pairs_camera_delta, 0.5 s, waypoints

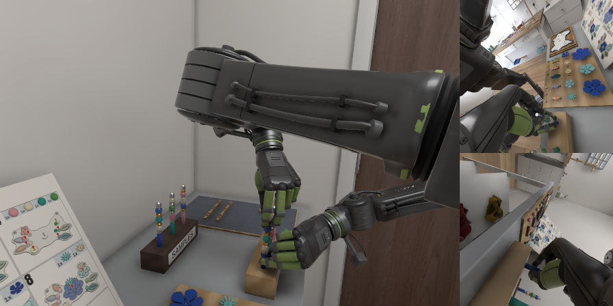R 76 217 585, -90 28 34, -29 19 -94, 0, tips 15 36 124, 16 57 125, 7 45 63, -10 43 56, -22 42 51. L 76 133 570, -4 98 20, -21 -20 96, 3, tips 14 -38 124, 24 -55 126, 6 -57 126, -10 -43 56, -22 -42 51. Base. Camera 404, 3 -98 -21

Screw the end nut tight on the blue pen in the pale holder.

R: position x=+1 y=+0 z=-1 rotation rx=+0.0 ry=-0.1 rz=+0.0 thumb thumb_x=+1 thumb_y=+15 thumb_z=-5 index index_x=+3 index_y=-14 index_z=-5 middle middle_x=+0 middle_y=-1 middle_z=+1 ring ring_x=+0 ring_y=-1 ring_z=+0 little little_x=+1 little_y=+0 little_z=+1 | L: position x=+0 y=-1 z=+0 rotation rx=+0.3 ry=-4.3 rz=-0.7 grip=+9 thumb thumb_x=+0 thumb_y=+6 thumb_z=+0 index index_x=+0 index_y=-6 index_z=+0 middle middle_x=+0 middle_y=-6 middle_z=+0 ring ring_x=+0 ring_y=+0 ring_z=+0 little little_x=+0 little_y=+0 little_z=+0 | base forward=+0 left=+0 turn_left=+0.0
